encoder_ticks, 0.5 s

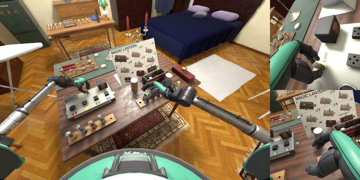R joints 17 55 -44 125 36 -36 77, 401 -67 209, 1 74 -67, 100 -2 -1, 52, tips 15 13 124, 24 80 125, 6 80 125, -10 40 66, -21 39 60. L joints 24 46 -27 75 60 -48 -14, 532 350 86, -1 -1 -100, -96 28 1, 23, tips 16 -28 124, 24 -66 125, 6 -66 125, -10 -40 59, -22 -40 54. Torso joints 368. Base. Head 0 50. Camera 75 -21 642, 63 1 -78, 0 -100 -1
2241,2678,1546,3468,2457,1640,2930,52,15,13,124,24,80,125,6,80,125,-10,40,66,-21,39,60,2324,2576,1746,2901,2735,1503,1893,23,16,-28,124,24,-66,125,6,-66,125,-10,-40,59,-22,-40,54,368,0,0,2048,2047,2616

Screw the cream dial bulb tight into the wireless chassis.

2241,2678,1546,3467,2457,1640,2930,52,15,13,124,24,80,125,6,80,125,-10,40,66,-21,40,59,2308,2411,1798,2974,2114,1216,2750,25,15,-26,124,24,-67,125,6,-66,125,-10,-40,64,-22,-40,58,368,0,0,2048,2047,2616
